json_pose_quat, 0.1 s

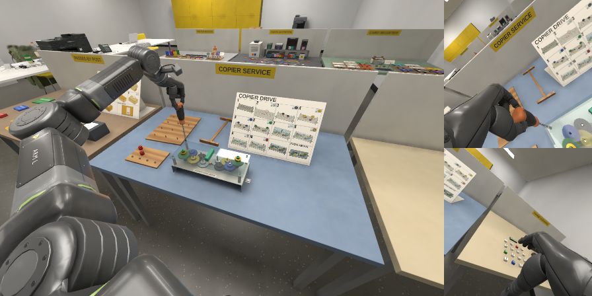R 405 -411 223, 42 2 -91, 91 5 42, 96, tips 15 -12 123, 21 106 124, 4 106 125, -13 107 122, -28 104 102. L 488 595 289, 0 0 -100, -96 -26 0, 12, tips 15 -26 124, 16 -61 125, 7 -45 62, -11 -43 56, -22 -42 51. Base. Head 37 38. Camera 79 52 592, 60 47 -64, 60 -80 -2
{"right": {"position": [0.405, -0.411, 0.223], "rotation": [0.149, 0.673, 0.707, 0.156], "gripper": 0.096, "thumb": [0.015, -0.012, 0.123], "index": [0.021, 0.106, 0.124], "middle": [0.004, 0.106, 0.125], "ring": [-0.013, 0.107, 0.122], "little": [-0.028, 0.104, 0.102]}, "left": {"position": [0.488, 0.595, 0.289], "rotation": [0.001, 0.795, -0.606, 0.001], "gripper": 0.012, "thumb": [0.015, -0.026, 0.124], "index": [0.016, -0.061, 0.125], "middle": [0.007, -0.045, 0.062], "ring": [-0.011, -0.043, 0.056], "little": [-0.022, -0.042, 0.051]}, "base": [0.000, 0.000, 0.000], "head": [0.645, 0.662]}

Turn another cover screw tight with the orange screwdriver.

{"left": {"position": [0.488, 0.596, 0.288], "rotation": [0.001, 0.794, -0.608, 0.002], "gripper": 0.000, "thumb": [0.016, -0.036, 0.122], "index": [0.017, -0.051, 0.122], "ring": [-0.011, -0.043, 0.055]}}
